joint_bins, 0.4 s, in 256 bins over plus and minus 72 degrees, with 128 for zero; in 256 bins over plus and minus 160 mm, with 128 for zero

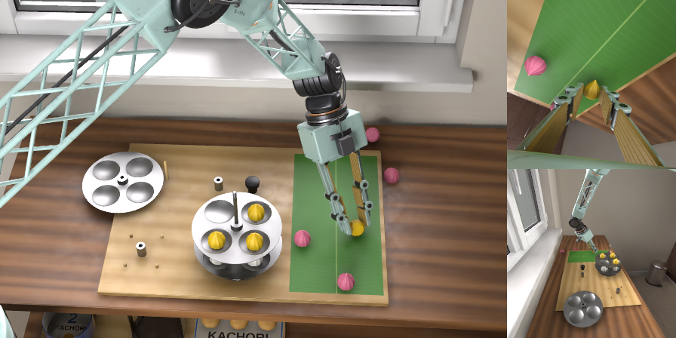R joints 47 63 84 -44 49 -45, 493 -743 55, -44 -28 -85, 54 -84 0, 37. Torso joints 228. Base. Camera -663 -647 1509, 66 7 -75, 8 -100 -2

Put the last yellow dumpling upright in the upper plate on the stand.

138 122 133 159 111 96 53 128 128 128 128
